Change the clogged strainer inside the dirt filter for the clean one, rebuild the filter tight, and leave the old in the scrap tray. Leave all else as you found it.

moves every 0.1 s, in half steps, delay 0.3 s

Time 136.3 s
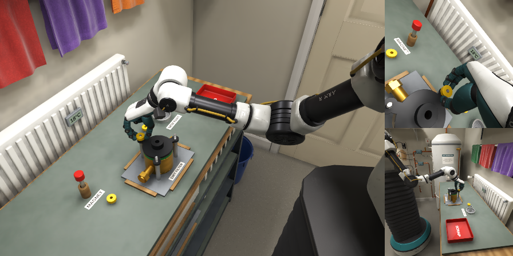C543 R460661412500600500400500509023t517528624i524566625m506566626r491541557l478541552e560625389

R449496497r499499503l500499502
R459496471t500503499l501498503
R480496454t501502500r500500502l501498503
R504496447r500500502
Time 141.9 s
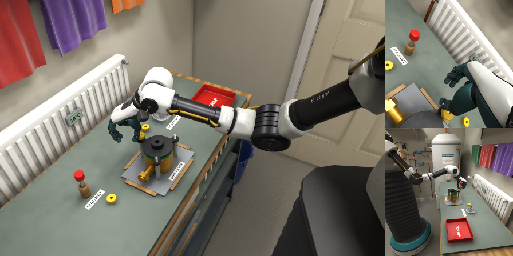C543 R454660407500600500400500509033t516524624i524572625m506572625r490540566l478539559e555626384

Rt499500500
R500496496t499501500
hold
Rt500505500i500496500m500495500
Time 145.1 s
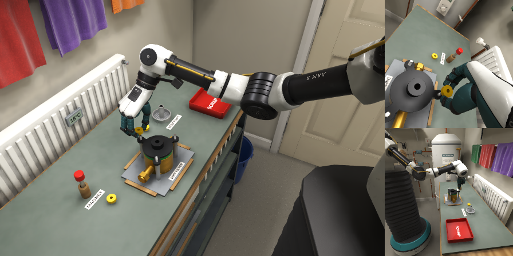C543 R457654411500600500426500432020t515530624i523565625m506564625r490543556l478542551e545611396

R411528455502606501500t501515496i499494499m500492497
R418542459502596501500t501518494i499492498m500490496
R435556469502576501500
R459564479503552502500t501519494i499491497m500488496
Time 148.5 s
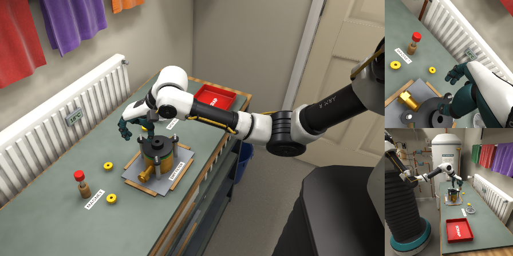C543 R467654404499600500402499521050t515514625i524579625m506579625r490541566l478540559e567629386

R504520497
R498522499500500500500
R498518499
R501512498
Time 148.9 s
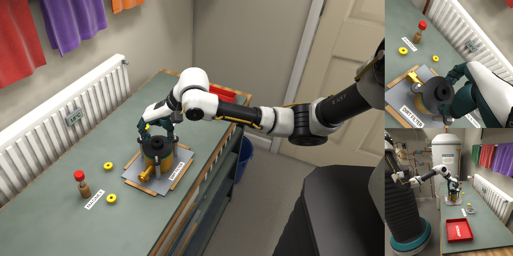C543 R475658404500600500402500520050t515514625i524579625m506579625r490541566l479539560e575629390

hold
R501500498
hold
hold
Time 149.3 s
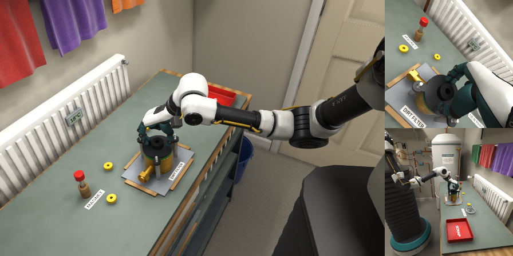C543 R475661405500600500402500520050t515514625i524579625m506579625r490541566l479539560e576629389

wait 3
R499498497
hold
hold
Rt500501500i500499500m500499500
Rt500512500i500488500m500488500
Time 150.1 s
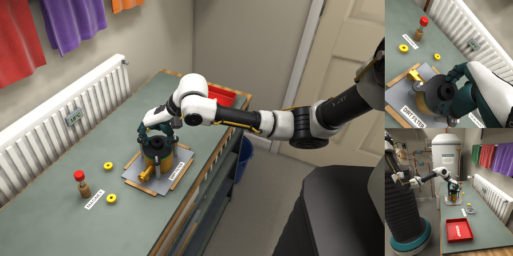C543 R474661405500600500402500520050t515514625i524579625m506579625r490541566l479539560e576630388

hold
Rt500504500i500499500m500499500
Rt501511497i499496499m500496498r500500498l500500498
Rt502522493i498491497m500491496r500500497
Rt502527491i498486496m499487495r500500497l501500497
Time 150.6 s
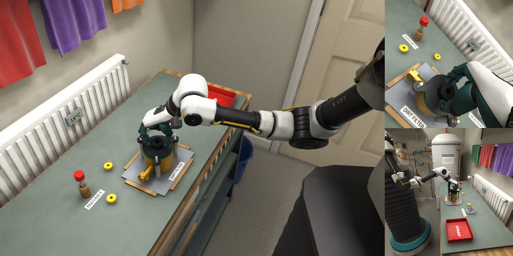C543 R474661405500600500402500520033t515523625i524570625m506571626r490541566l479539560e576630388

Rt502524492r500500497
Rt502525492i499486497m500487496r500500497l501501497
R501492498r500500497
R501486498r500500497l500500498
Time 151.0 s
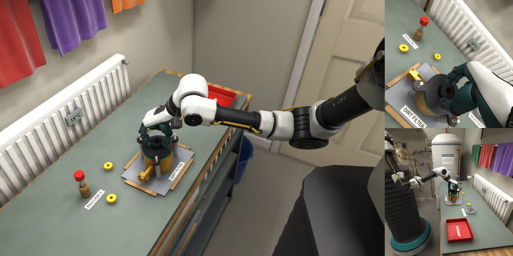C543 R474661405500600500402500520028t515526624i523570625m506570624r490541562l479539557e576630388

R499476497r500501497l500500498
R499466497
R499458497r500501498l500501498
R499454497
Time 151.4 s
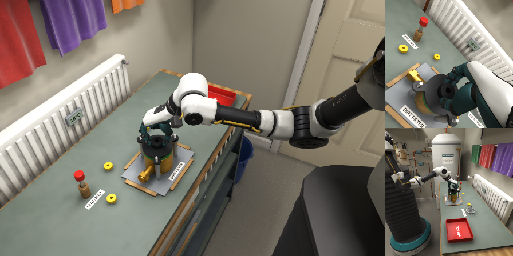C543 R475659405500600500402500520028t515526624i524570625m506569625r490541559l479540554e576629389

R509456509500506500500
R520460529500520500500r499501499l500501499
R540466561500538500500
R555472590500558500500
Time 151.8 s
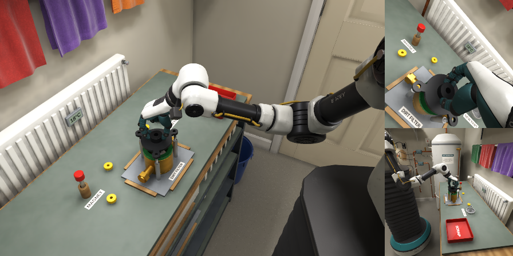C543 R475652405500600500402500522028t515526624i524569625m507569625r490542557l479541552e575627393

R567482610500570500500
R570492617500574500500
R570508614500572500500
R568524613501574498500
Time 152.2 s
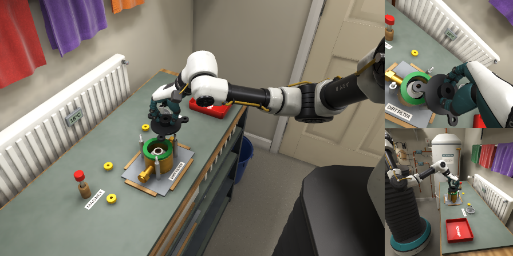C543 R486647425500600500419500559028t515526624i524569625m507569625r490542556l478542551e584616407

R558546598501564498500
R545568575502550501500
R529588543502530501500
R512596516
